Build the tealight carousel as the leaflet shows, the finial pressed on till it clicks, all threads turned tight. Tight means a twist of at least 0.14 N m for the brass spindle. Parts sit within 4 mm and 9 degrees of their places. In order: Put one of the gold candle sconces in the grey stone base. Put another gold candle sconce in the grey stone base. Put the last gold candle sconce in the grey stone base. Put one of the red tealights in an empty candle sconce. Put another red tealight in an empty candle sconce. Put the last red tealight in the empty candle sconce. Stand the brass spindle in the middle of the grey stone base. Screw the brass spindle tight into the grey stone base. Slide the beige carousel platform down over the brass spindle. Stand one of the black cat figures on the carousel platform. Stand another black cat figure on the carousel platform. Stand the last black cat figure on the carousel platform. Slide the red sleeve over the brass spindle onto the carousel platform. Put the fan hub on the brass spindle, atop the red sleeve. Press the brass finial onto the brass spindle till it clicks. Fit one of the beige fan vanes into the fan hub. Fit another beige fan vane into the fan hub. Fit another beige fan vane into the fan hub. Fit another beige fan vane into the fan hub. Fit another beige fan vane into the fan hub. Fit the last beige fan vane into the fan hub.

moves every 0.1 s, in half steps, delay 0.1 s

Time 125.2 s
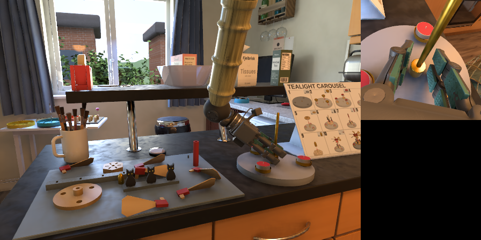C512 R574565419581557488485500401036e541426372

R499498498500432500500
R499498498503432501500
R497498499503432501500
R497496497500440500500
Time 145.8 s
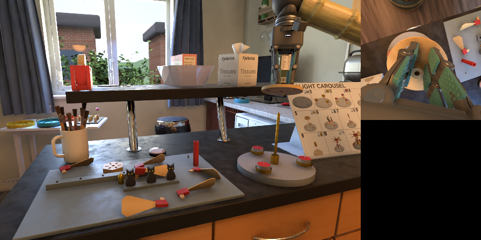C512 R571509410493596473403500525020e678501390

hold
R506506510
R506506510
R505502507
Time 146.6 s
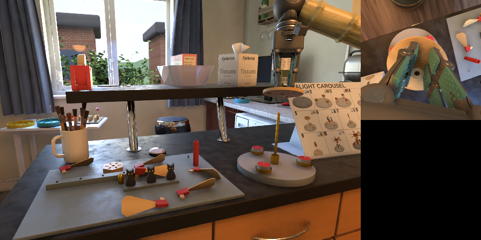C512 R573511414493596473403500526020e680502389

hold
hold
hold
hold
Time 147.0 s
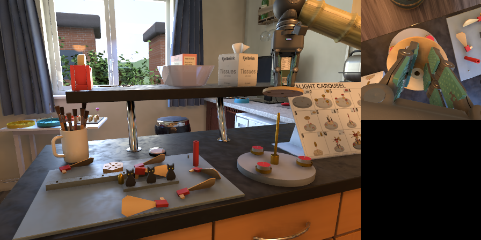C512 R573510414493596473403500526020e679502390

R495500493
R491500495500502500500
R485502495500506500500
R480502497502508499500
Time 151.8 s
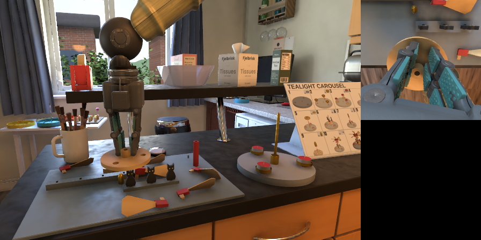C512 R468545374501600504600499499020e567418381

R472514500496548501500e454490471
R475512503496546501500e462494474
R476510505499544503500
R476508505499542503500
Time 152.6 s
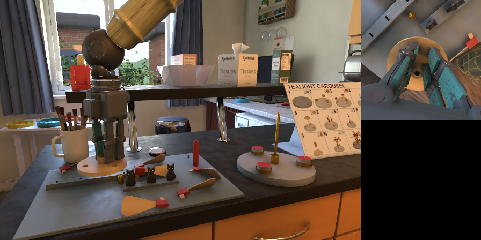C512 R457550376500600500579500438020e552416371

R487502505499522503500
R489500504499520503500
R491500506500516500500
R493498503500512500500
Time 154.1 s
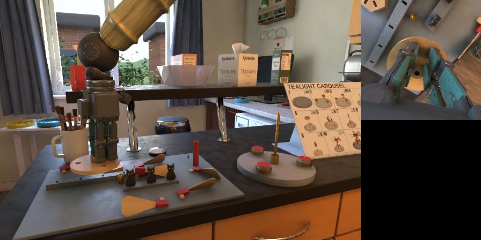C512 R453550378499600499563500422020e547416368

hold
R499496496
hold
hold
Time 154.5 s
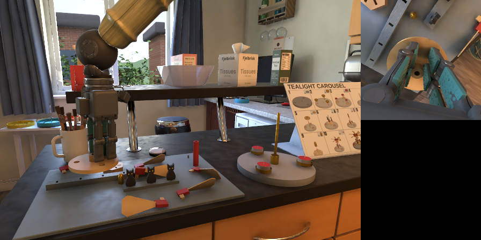C512 R453549377499600500563500422020e547415367

R499516498
R499534498
R500550500
R498558501
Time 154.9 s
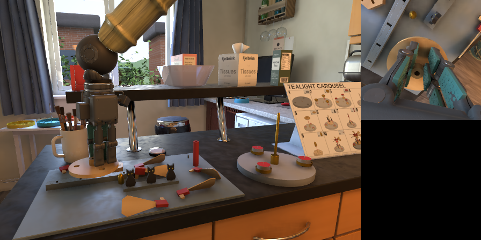C512 R453553377499600499563500422020e545417368

R500562500
R499558498501500502500
R499546498
R499534498
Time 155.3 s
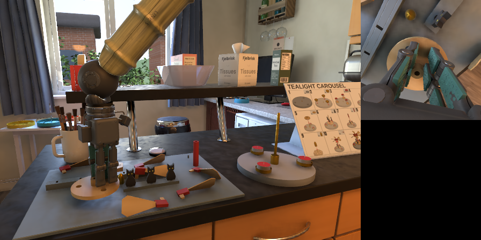C512 R453566377499600499563500422020e539424369

R500520500
R500512500
hold
hold
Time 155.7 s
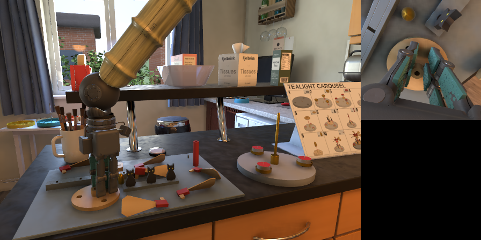C512 R452572377499600500563500422020e537427370

R499502498500500500518
hold
R502502499
hold
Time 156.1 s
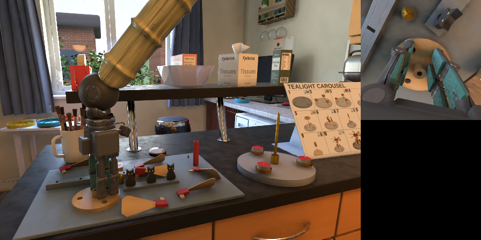C512 R452572377499600500563500422037e537427370

hold
R499498498504500494500
R499496496512500487500
R493490494520500475500
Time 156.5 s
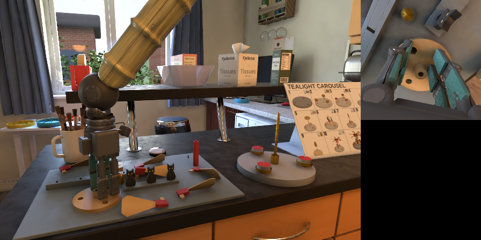C512 R452572377501600501563500422038e536427369

R493486492529500465500
R491488493534502456500
R490490491536502456500
R493496492533500459500
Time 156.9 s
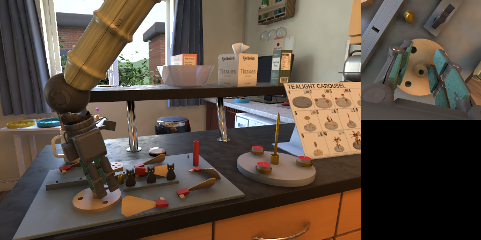C512 R451570376524595519563500422038e519426350

R493500492529500465500
R493500494522500474500
R496500495513500484500
R500500500507500491500
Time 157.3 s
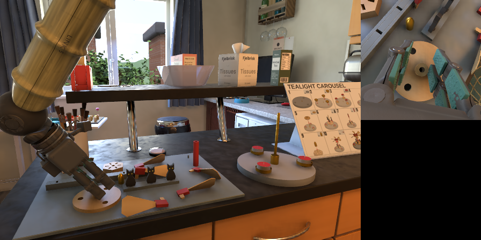C512 R450569375547580538563500422038e503434333

R502500499503500497462
hold
hold
hold
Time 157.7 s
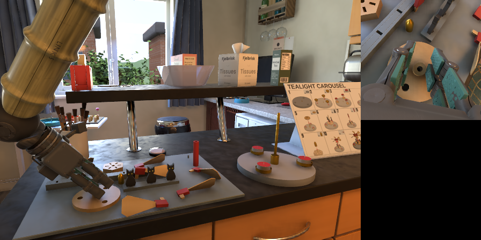C512 R450569375550577540562500422020e501436331

hold
hold
R501482502
R504458500
R517426493500504500500e528442489
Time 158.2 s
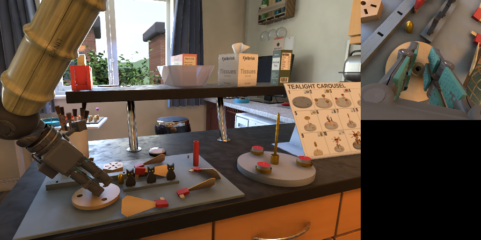C512 R450566375550577540563500422020e501435331

R530406484498506501500e539426485
R540394480498510501500
R550392478500512500500
R557394482500514500500
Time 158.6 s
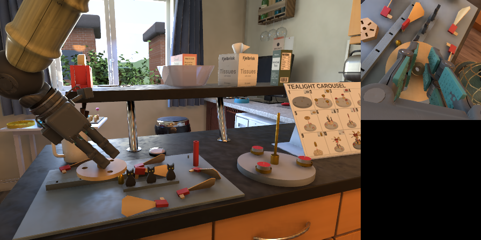C512 R457546372551578537559501419020e510420328

R568398486498514501500
R582408500498514501500
R594422515499516498500
R601440527499516498500
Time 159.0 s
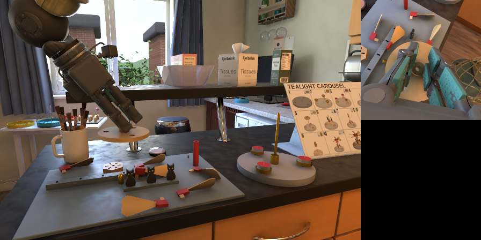C512 R472525370553579532551501414020e526401326

R604454536499514498500
R610468545499514498500
R612476551499514498500
R611486553499514498500
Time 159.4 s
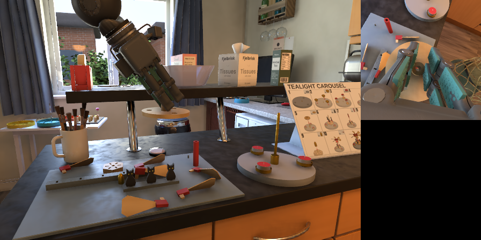C512 R495516379556579526541500409020e544390330

R612490555499514498500
R610492556499512498500
R610494556501512497500
R611494558501512497500
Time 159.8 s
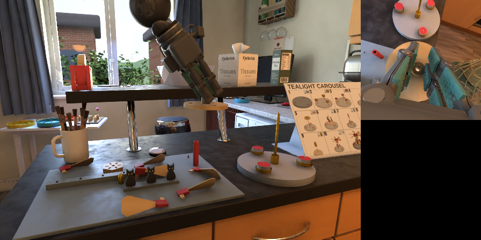C512 R519514391559578520532499405020e559384337

R611494558501512497500
R610492556501512497500
R609494554501512497500
R601502551501510497500
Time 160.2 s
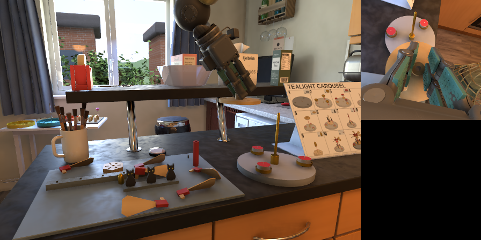C512 R543513403561578514523499403020e573382342

R586512544501508497500
R551524525e518508523
R516530509502502499500
R501524502
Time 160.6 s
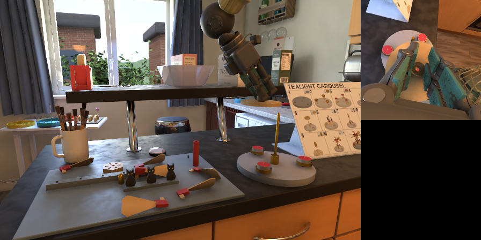C512 R558517410562577511519499402020e582382347

R500510500
hold
R501500497
hold
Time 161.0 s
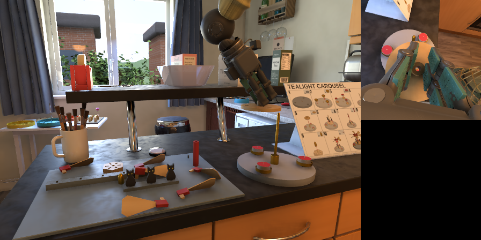C512 R558519411563577512518500402020e580384349

hold
hold
hold
R518500508
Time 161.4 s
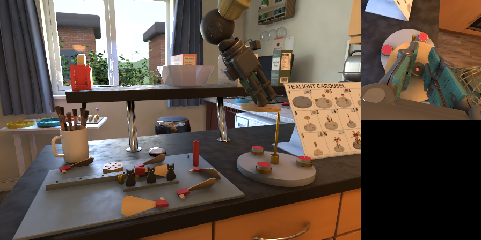C512 R558519411563577512518500402020e580384349

R537504518
R555506526
R563504529
R555504526e506496498
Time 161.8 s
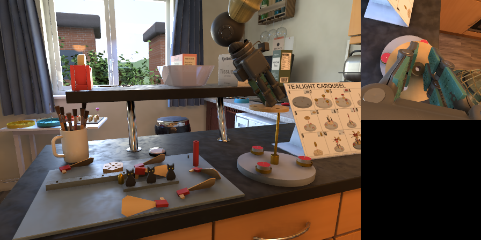C512 R567520415562577511518500402020e584384350

R541504518e478496487
R523506510e477500492
R512510504e488504503
R510516503e493508509
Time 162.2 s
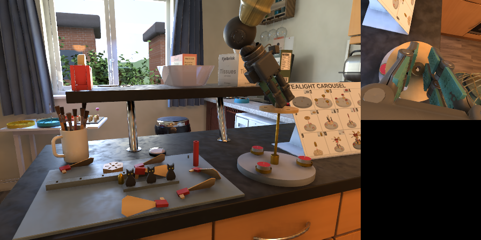C512 R575522419563577511518500402020e584383350

R507522502e492510512
R500534500e484518519
R499546496e475524525
R499554498e472528528
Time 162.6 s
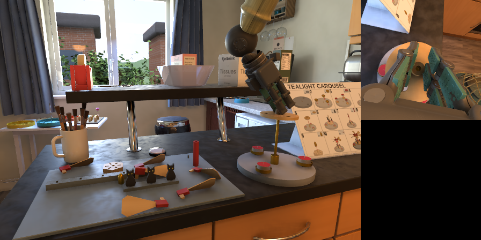C512 R576528419562577512518500402020e582386352

R501558497e473530530
R501558497500500500500e472532532
R501558497e472534532
R501558497
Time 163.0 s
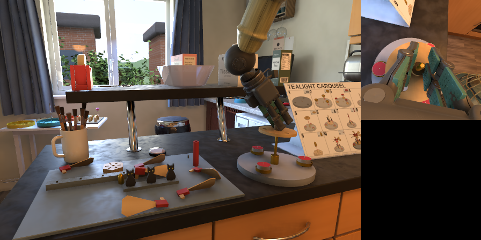C512 R576541419563577512518500402020e575392358

R501560497
R501556497
R501550497
R501538497
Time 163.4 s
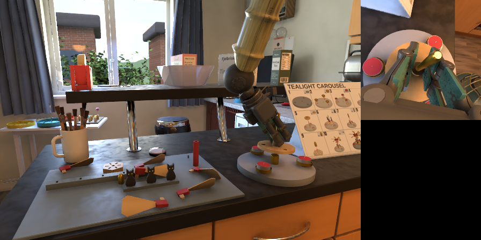C512 R576553419563577512518500402020e569400365

R501524497
R501510497
hold
hold
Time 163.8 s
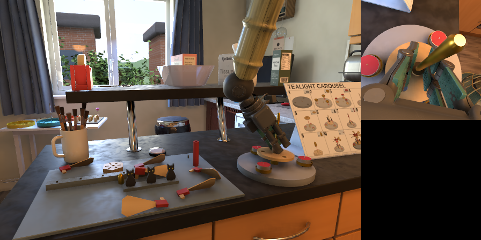C512 R576558419563577512518500402020e566404368

R501502497500500500516
hold
hold
hold
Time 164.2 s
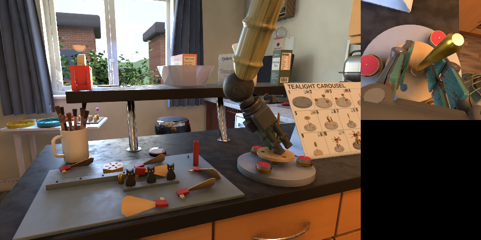C512 R576558419563577512518500402035e565404367

R497490497
R490472495
R474446493498498501504
R454420488496496501500
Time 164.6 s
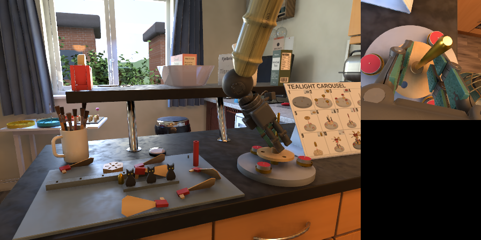C512 R574554419563577512519500402037e566402366

R431432478485482506500
R405472466466458513500
R390508461458442519500
R386522461457436521500
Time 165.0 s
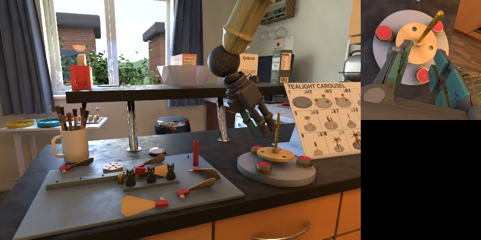C512 R557543413554583511540486409040e576395362

R383520458459434522500
R381518454463430525500
R383518453465428526500
R384520455470428527500
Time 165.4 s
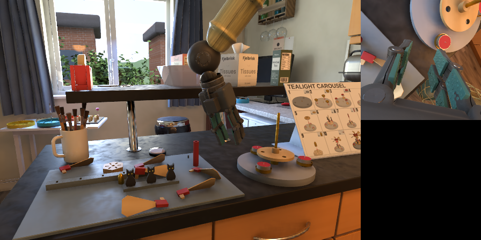C512 R532548404535594507581474447040e586401373

R385522459475428529500
R385522459479428530500
R396518459485432527500
R413514465490442523500
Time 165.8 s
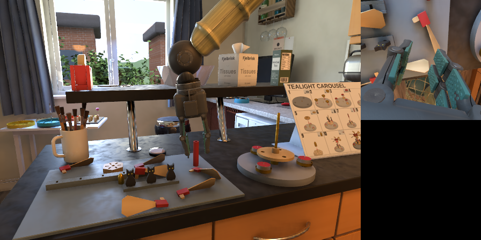C512 R507552395513599502599487501040e590413384

R434510474495458519500
R455506483497472514500
R475504491497484510500
hold
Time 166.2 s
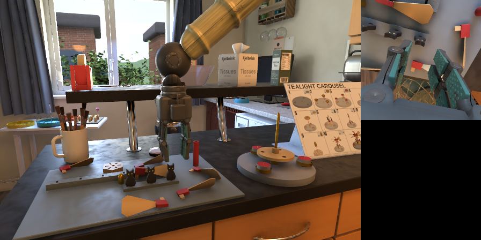C512 R495554390502600500596498529040e588421389

hold
R499500498
hold
hold
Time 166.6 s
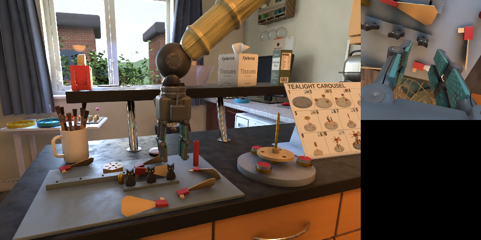C512 R494555390500600500595500531040e589422390

R499516498500498500492
R499532498
R499540498
R500538500
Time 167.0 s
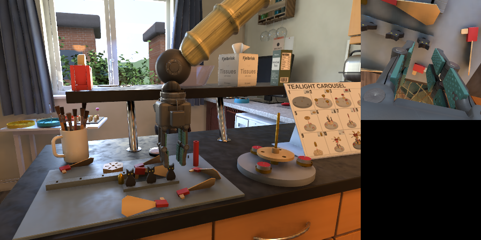C512 R494559390500600500595500531032e587423390

R501530497
R501522497
hold
hold
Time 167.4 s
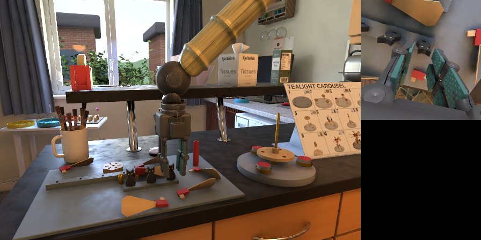C512 R494565390500600500595500531032e584426391

hold
R499500498500500500468
hold
hold
hold
